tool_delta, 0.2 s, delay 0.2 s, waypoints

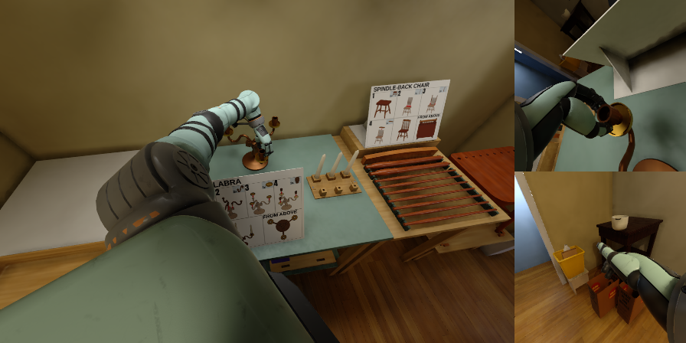R 646 449 -482, 56 67 49, 65 0 -76, 0, tips 54 81 67, 19 68 88, 4 70 94. L 22 587 594, -1 100 2, -70 -2 72, 22, tips 9 -21 104, 20 -57 105, 5 -54 104. Base. Head 54 50. Camera 787, 0 77 64, 100 0 0

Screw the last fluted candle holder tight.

R500501502499500501500t500500500i500499500m500500500 L499499500499500499485t501499500i500501500m500501500 B500500500 E499500
